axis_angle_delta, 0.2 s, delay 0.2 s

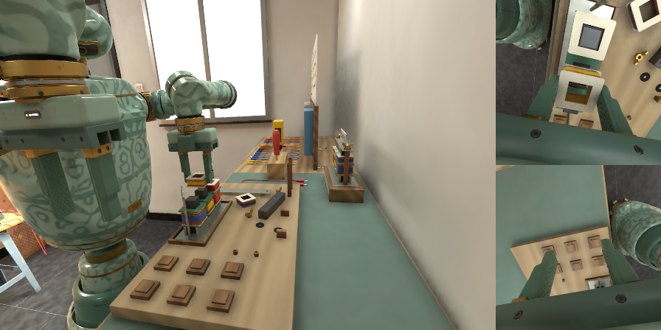R 421 -366 236, 0 0 -100, -100 -1 0, 57. L 399 -39 152, 1 0 -100, 100 1 1, 47. Base. Camera 665 -562 348, -24 93 -29, 97 23 -7

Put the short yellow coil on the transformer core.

right position: 0.0 0.0 0.0
left position: 0.1 0.0 -0.4; rotation: -0.66 0.61 0.43 0.2; gripper: 4.2
base: 0.0 0.0 0.0
